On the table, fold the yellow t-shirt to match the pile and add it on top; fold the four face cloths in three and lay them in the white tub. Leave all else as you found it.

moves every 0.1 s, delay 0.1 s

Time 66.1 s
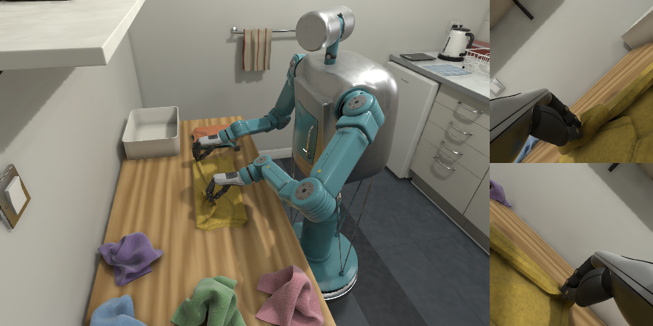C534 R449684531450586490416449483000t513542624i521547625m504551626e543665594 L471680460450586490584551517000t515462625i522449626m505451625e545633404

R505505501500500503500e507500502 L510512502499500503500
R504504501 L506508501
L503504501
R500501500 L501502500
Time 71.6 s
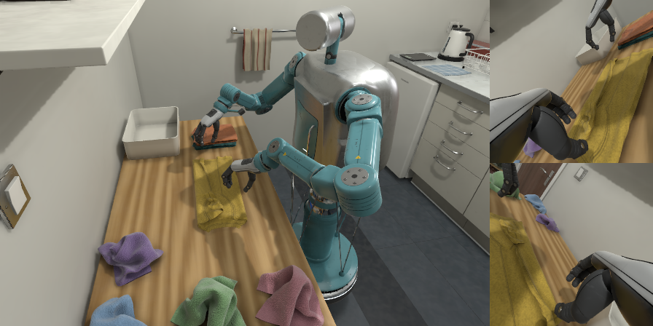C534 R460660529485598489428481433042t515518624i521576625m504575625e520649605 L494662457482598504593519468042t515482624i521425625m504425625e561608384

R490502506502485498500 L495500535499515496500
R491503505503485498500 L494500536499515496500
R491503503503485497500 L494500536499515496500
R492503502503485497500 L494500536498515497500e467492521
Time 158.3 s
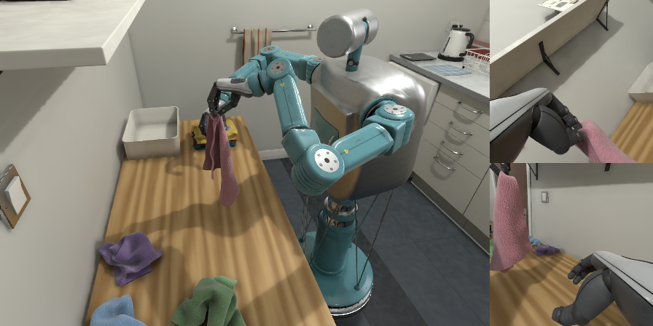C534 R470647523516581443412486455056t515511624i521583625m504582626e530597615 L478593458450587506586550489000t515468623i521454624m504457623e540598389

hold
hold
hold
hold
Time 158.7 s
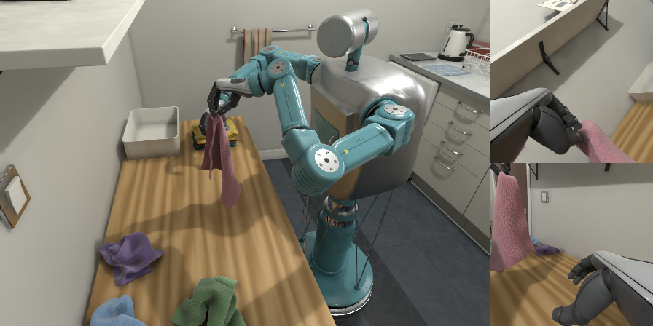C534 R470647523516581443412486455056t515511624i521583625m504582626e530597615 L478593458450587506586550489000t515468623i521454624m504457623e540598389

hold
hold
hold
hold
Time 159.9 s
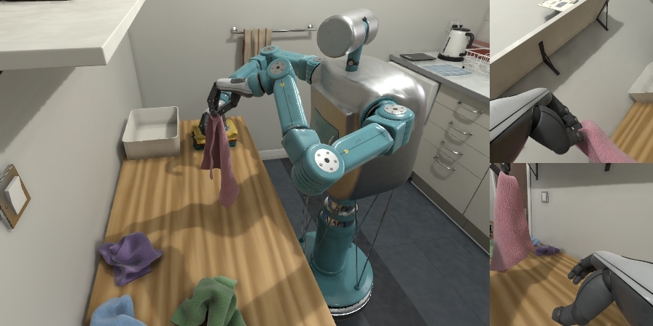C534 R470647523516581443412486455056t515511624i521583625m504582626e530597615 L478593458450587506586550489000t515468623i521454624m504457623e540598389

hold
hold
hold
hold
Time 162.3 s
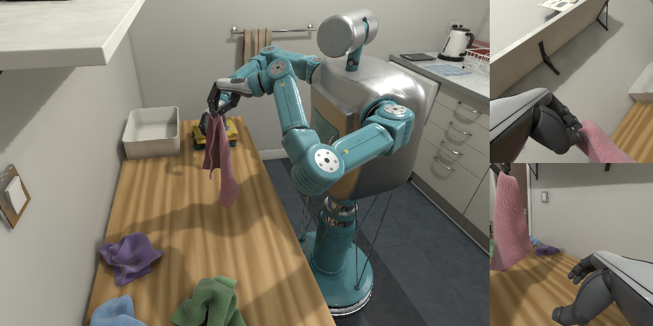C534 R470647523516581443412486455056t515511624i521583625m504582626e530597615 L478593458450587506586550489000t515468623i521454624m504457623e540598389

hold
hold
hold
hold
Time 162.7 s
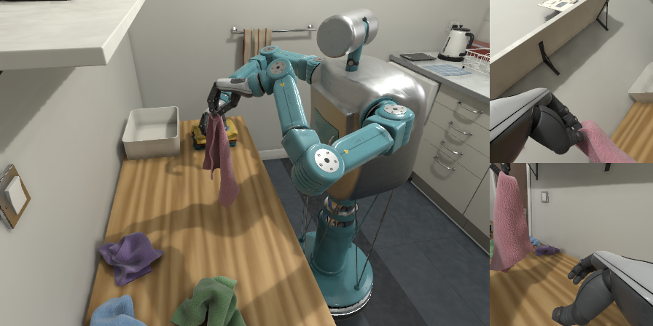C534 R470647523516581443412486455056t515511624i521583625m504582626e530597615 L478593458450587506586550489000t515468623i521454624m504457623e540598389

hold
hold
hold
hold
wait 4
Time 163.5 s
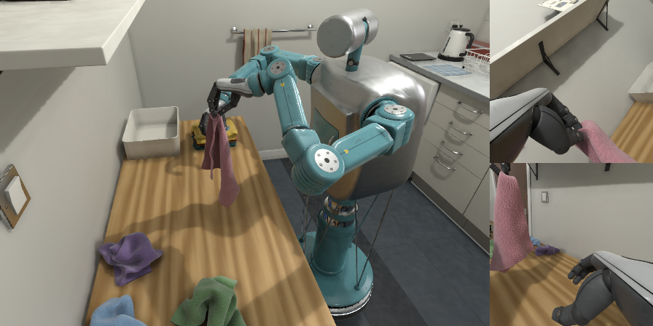C534 R470647523516581443412486455056t515511624i521583625m504582626e530597615 L478593458450587506586550489000t515468623i521454624m504457623e540598389

hold
hold
hold
hold
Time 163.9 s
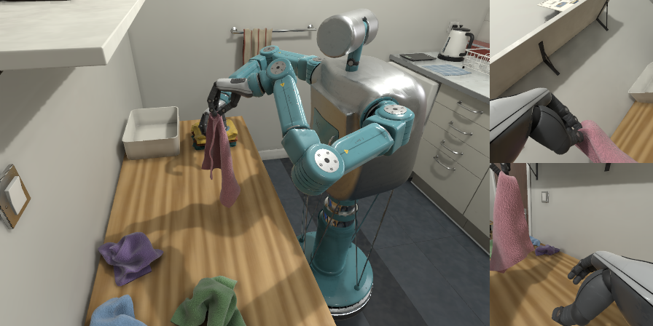C534 R470647523516581443412486455056t515511624i521583625m504582626e530597615 L478593458450587506586550489000t515468623i521454624m504457623e540598389

R499500500499500499500 L500500500500502500500
R498499499498499498500 L500500500500505500500
R498499498496498496500 L500500499500508500500
R497499497495498495500 L500499499500510500500
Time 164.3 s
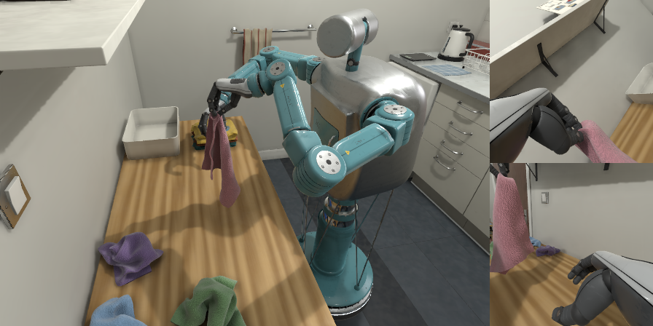C534 R470647523518579442412486454056t515511624i521583625m504582626e530598615 L478593458451587509585550484000t515468623i521454624m504457623e540598388

R497499496495498495500 L500500499500511500500
R497498495495498495500 L499500499501511500500
R497498495495498495500 L499500498501511500500
R498499494495498495500 L500500499500511500500
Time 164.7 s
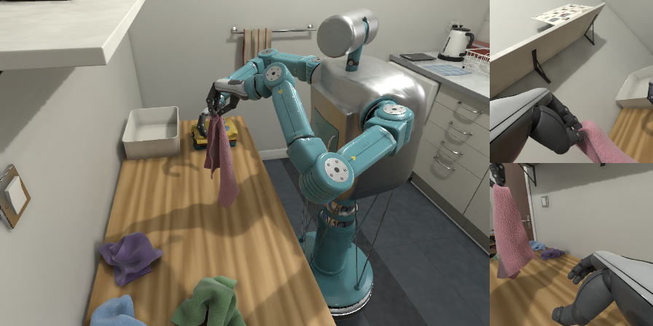C534 R469646521526573437413490452056t515511624i521583625m504582626e528600613 L478593458453587517582550471000t515467623i521454624m504457623e544600384

R498499493495498495500 L500499499500511500500
R498499493495498496500 L500500499500511500500
R498499492495498496500 L499500499500511500500
R498499492495498495500 L499500499500510500500
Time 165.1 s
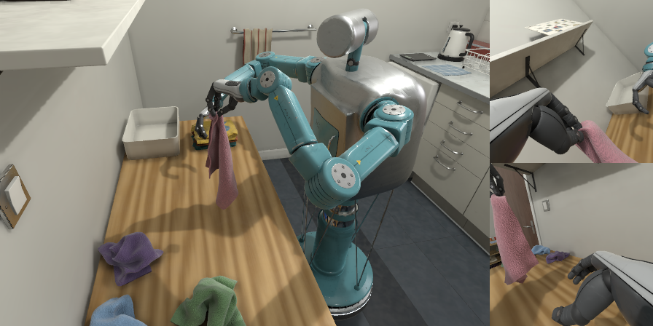C534 R468646518533566432414492450056t515511624i521583625m504582626e525603611 L478593458456587524576550458000t516467623i521454624m504457623e547602382

R498498492495498495500 L500500499501510500500
R498499492495498495500 L500500499501511500500
R498499491496498496500 L499500499500511500500
R498499491496498496500 L499500500500511500500
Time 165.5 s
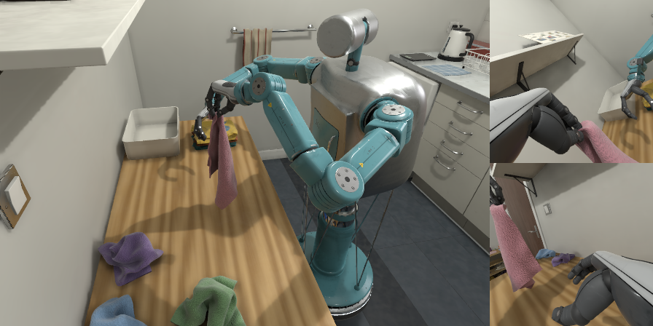C534 R468645514540558429415495448056t515511624i521583625m504582626e523606608 L478593458461586531568550447000t516467623i521453624m504457623e548603380

R499498490496498496500 L500500500500511500500
R499499489497498496500 L500500499500511500500
R499499487497498497500 L499500499500511500500
R500499486496498497500 L499500499500511500500
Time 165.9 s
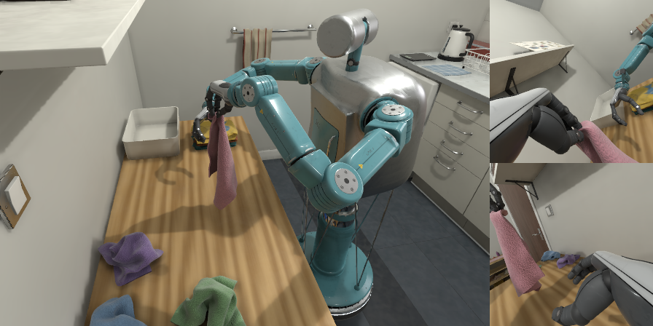C534 R467644510545552428416497445056t515511624i521583625m504582626e520608604 L478593458466586537558550436000t516467623i521453624m504457623e548604381

R500499486496498496500e495512490 L499500500500511500500
R500499485497498496500e495514489 L499500500500510500500
R500499484497498497500 L499500500500510500500
R500498483497498497500 L500500500500511500500
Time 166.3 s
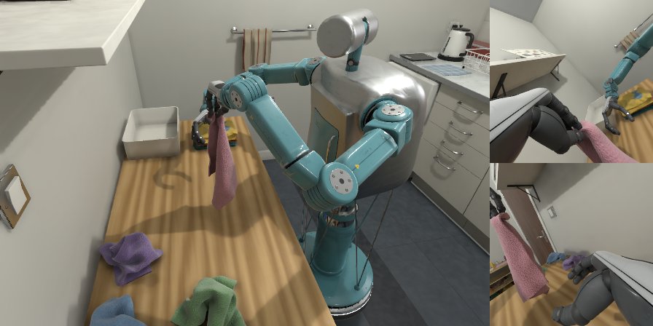C534 R467643503550546427418498443056t515511624i521583625m504582626e517613600 L478593458472586542548550428000t516467623i521453624m504457623e546605383

R500498483496498496500e495512487 L499500499500511500500
R501499482496498496500 L499500499500511500500
R501500481497498497500 L499500500500511500500
R501498481497499497500 L499500500500510500500
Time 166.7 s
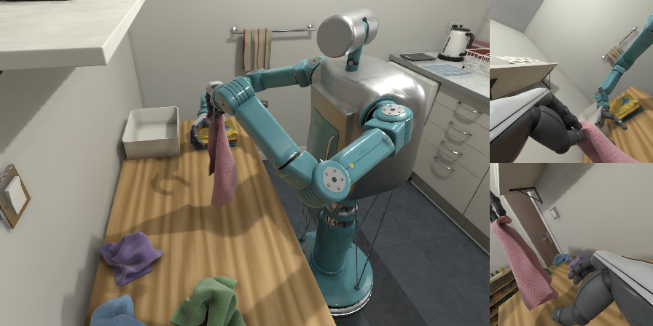C534 R468642496555539426420499440056t515511624i521583625m504582626e514618594 L478593458479586546535550421000t516467623i521453624m504457623e543606386

R501499485497499497500 L500500500499508500500
R501499489498499498500 L500499500499506500500
hold
R500500498
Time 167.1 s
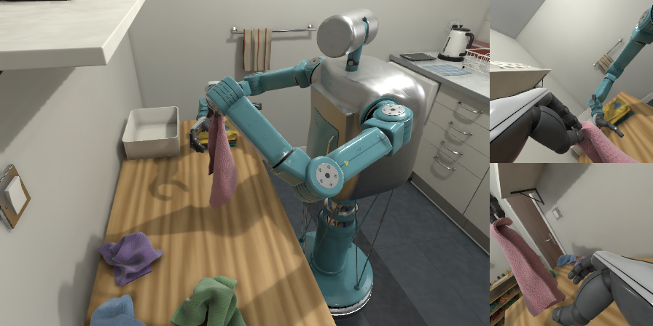C534 R468641490557534426421500439056t515511624i521583625m504582626e512620589 L478593458484587547526550417000t516467623i521453624m504457623e540605389

hold
hold
hold
hold
L500501499
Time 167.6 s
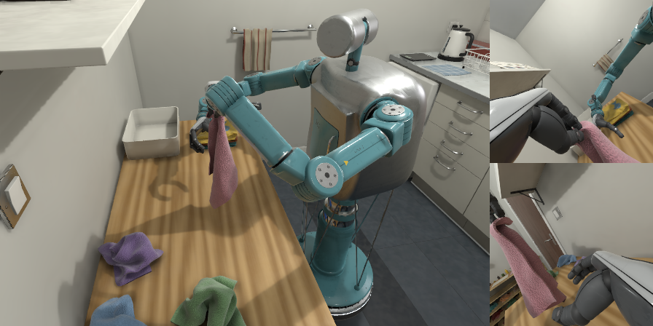C534 R468642489557535426421500439056t515511624i521583625m504582626e512620589 L478593458484587547526550417000t516467623i521453624m504457623e540605389

hold
hold
hold
hold
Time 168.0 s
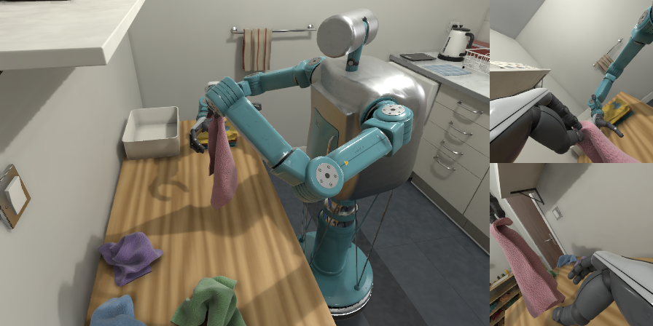C534 R468642489557535426421500439056t515511624i521583625m504582626e512620589 L478593458484587547526550417000t516467623i521453624m504457623e540605389

hold
hold
hold
hold
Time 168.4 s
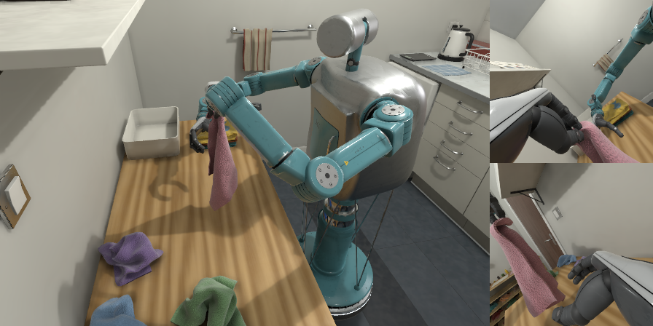C534 R468642490557535426421500439056t515511624i521583625m504582626e512620589 L478593458484587547526550417000t516467623i521453624m504457623e540605389

hold
hold
hold
hold
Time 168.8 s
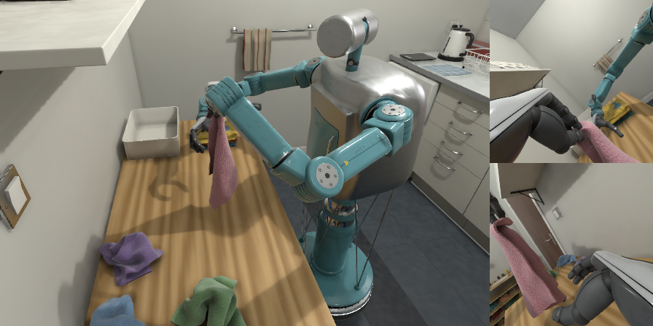C534 R468642490557535426421500439056t515511624i521583625m504582626e512620589 L478593458484587547526550417000t516467623i521453624m504457623e540605389

hold
hold
hold
hold
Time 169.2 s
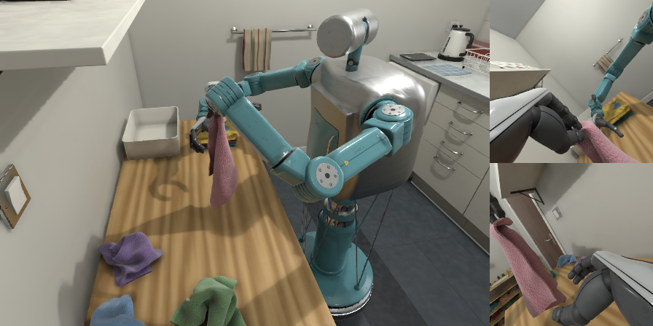C534 R468642490557535426421500439056t515511624i521583625m504582626e512620589 L478593458484587547526550417000t516467623i521453624m504457623e540605389

hold
hold
hold
hold
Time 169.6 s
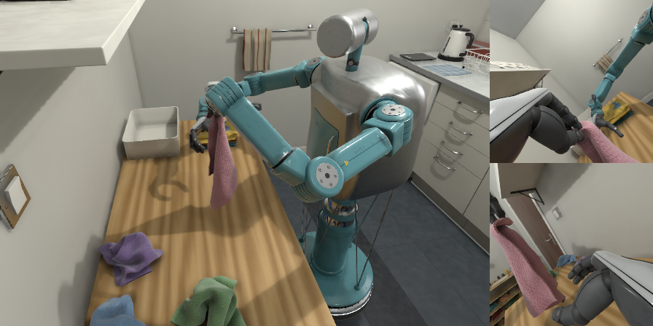C534 R468642490557535426421500439056t515511624i521583625m504582626e512620589 L478593458484587547526550417000t516467623i521453624m504457623e540605389

hold
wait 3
R501501497
R502503493
R503504489
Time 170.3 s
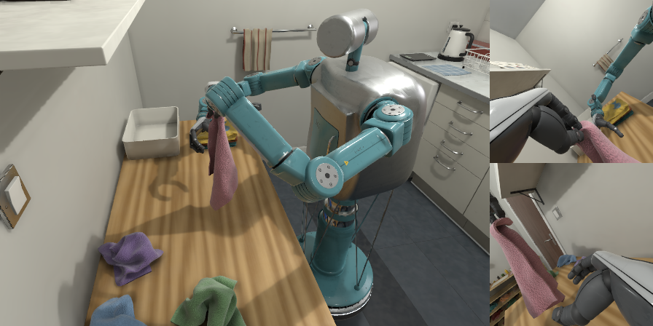C534 R468642489557535426421500439056t515511624i521583625m504582626e512620589 L478593458484587547526550417000t516467623i521453624m504457623e540605389

R504505487
R505505487
R506505487
R506505487
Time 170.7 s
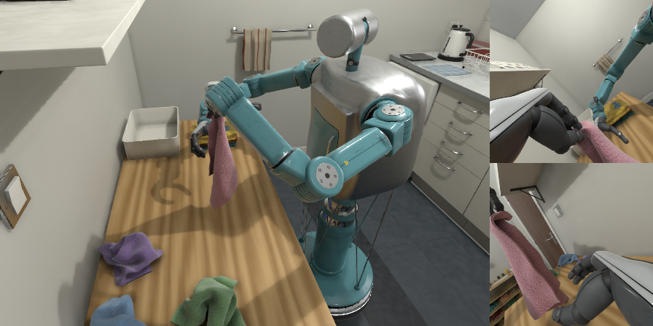C534 R470644484557535426421500439056t515511624i521583625m504582626e511621586 L478593458485587547526550417000t516467623i521453624m504457623e540605389

R506505487499500500500
R507505487
R507505487
R507505488
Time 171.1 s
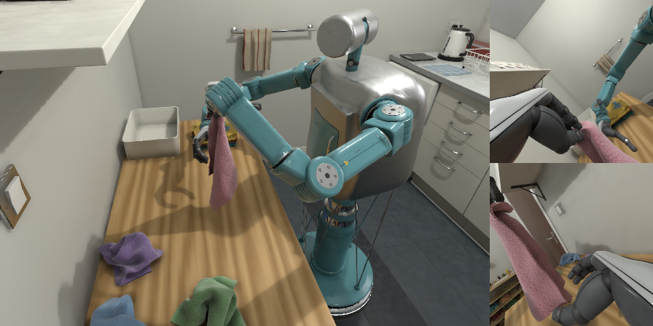C534 R473646478557534426421500439056t515511624i521583625m504582626e511623583 L477593458485587547526550417000t516467623i521453624m504457623e540605389

R508506488
R510506489
R510505489
R508504492
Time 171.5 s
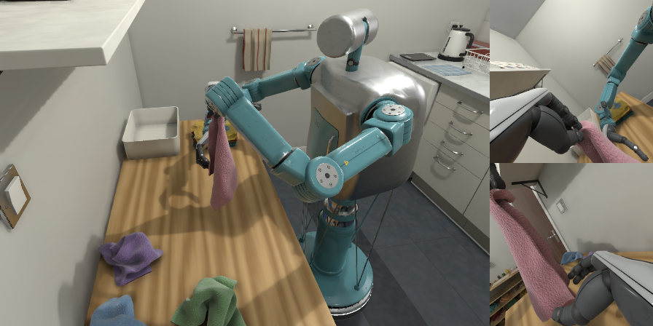C534 R476648473557534425421500439056t515511624i521583625m504582626e510625581 L477593458485587547526550417000t516467623i521453624m504457623e540605389

R505503494
R503501497
hold
hold
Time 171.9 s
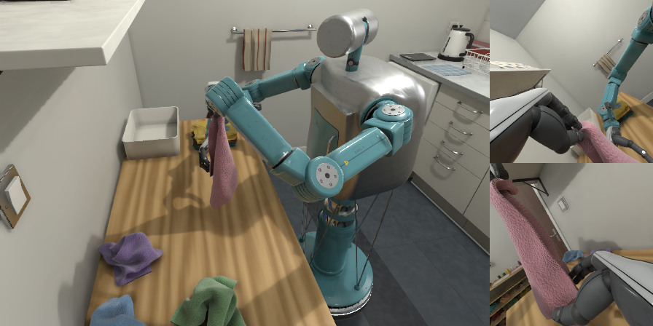C534 R479649470557534425421500439056t515511624i521583625m504582626e510626580 L477593458484587547526550417000t516467623i521453624m504457623e540605389

hold
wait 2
Rt500507500i500495500m500495500
hold
Ri500495500m500495500
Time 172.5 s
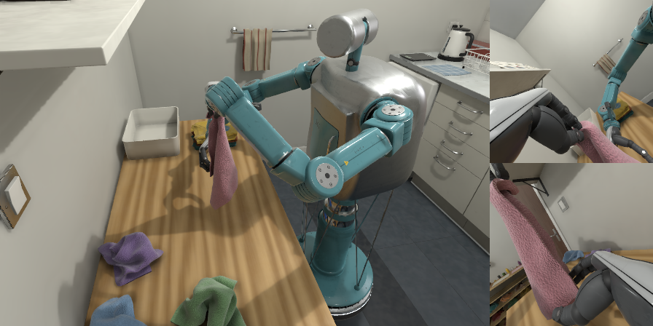C534 R479649470557534425421500439054t515512624i521582625m504581626e510626580 L478593458484587547526550417000t516467623i521453624m504457623e540605389

Rt500504500i500495500m500494500
Rt500504500i500495500m500494500
Ri500495500m500494500
Rt500504500i500495500m500494500
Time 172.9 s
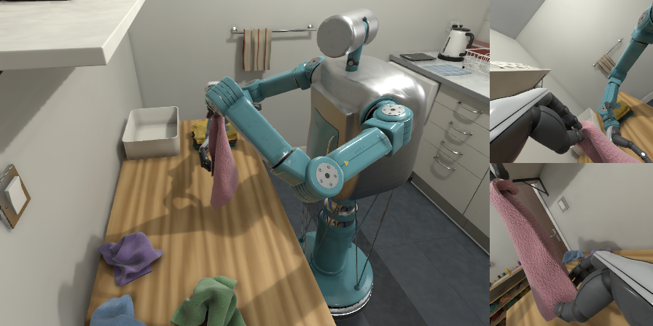C534 R479649470557534425421499439040t515519624i521575625m504574626e510626580 L478593458484587547526550417000t516467623i521453624m504457623e540605389

Rt500504500i500495500m500494500
Rt500504500i500495500m500494500
Rt500504500i500495500m500494500
Rt500504500i500495500m500494500
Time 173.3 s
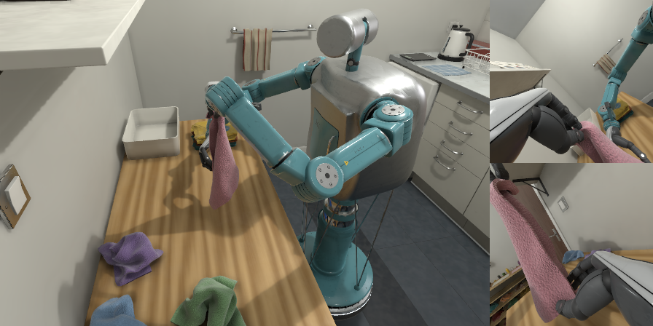C534 R479649470557534425421500439029t515523624i521568625m504566626e510626580 L478593458484587547526550417000t516467623i521453624m504457623e540605389

Rt500504500i500495500m500494500
Rt500505500i500494500m500494500
Rt500505500i500494500m500494500
Rt500505500i500494500m500494500
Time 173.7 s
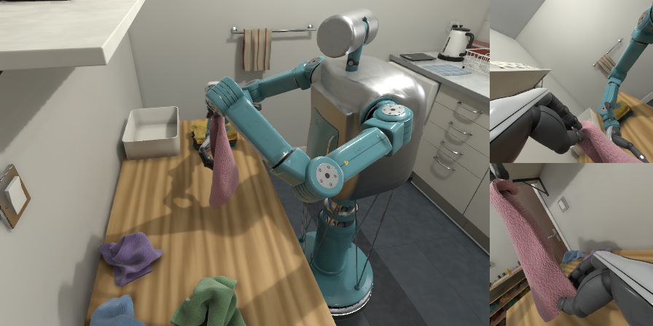C534 R479649470557534425421500439017t516528624i521562626m504559626e510626580 L478593458484587547526550417000t516467623i521453624m504457623e540605389

Rt499505500i500494500m500494500
Rt499505500i500494500m500494499
Rt500505500i500494500m500494499
Rt500505500i500493499m500495500
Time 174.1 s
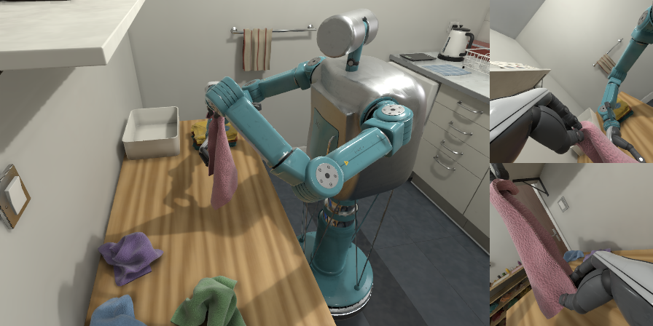C534 R479649470557534425421500439004t515534625i521555626m504551626e510626580 L478593458484587547526550417000t516467623i521453624m504457623e540605389

Rt500506500i500493498
Rt500508499m500497499
Rt502517494i499489495m501493496
Rt504532486i497479490m501488493
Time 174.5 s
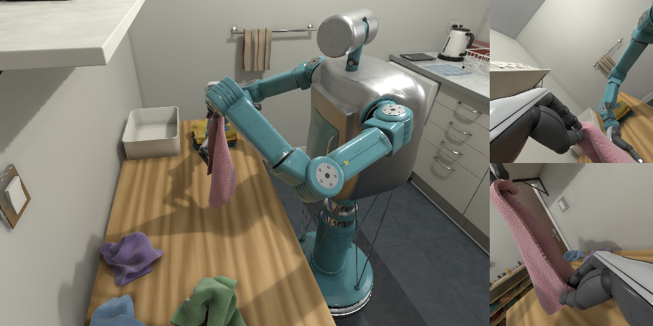C534 R479649470557534425421500439000t515535626i521551626m504549627e510626580 L478593458484587547526550417000t516467623i521453624m504457623e540605389

Rt506543476i496471484m502484490
hold
hold
hold
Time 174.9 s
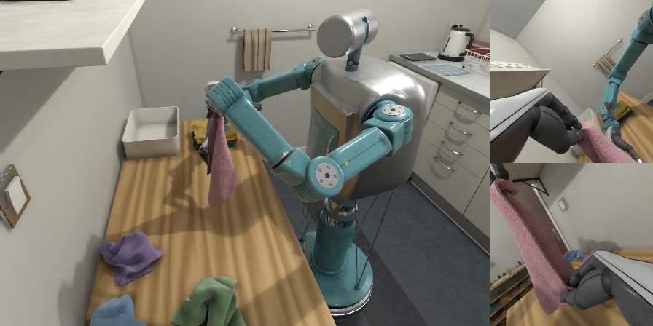C534 R479649470557534425421500439000t515537625i522548625m504547626e510626580 L478593458484587547526550417000t516467623i521453624m504457623e540605389

Rm502486491
Rt506543476i496473484
hold
hold
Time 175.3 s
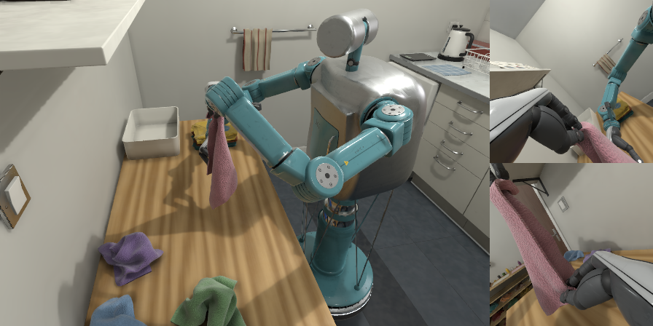C534 R479649470557534425421500439000t515537625i521548625m504547626e510626580 L478593458484587547526550417000t516467623i521453624m504457623e540605389

hold
hold
hold
hold
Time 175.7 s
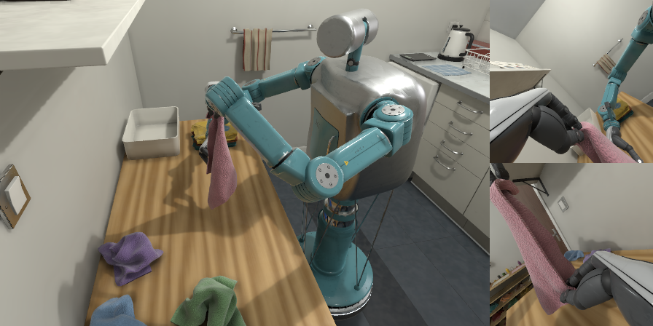C534 R479649470557534425421500439000t515537625i521548625m504547626e510626580 L478593458484587547526550417000t516467623i521453624m504457623e540605389

hold
hold
hold
hold
